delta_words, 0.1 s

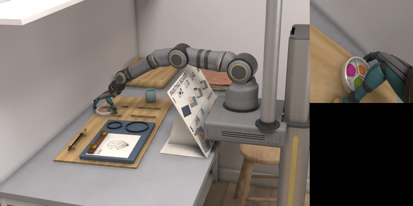R -275 863 2001, -4 100 2, -89 -4 45, 81, tips 12 -20 98, 18 99 99, 3 100 100. Base. Camera 885, -2 38 92, 100 4 0

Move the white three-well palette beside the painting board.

Rt491509504i501484506m500484504 B500500500
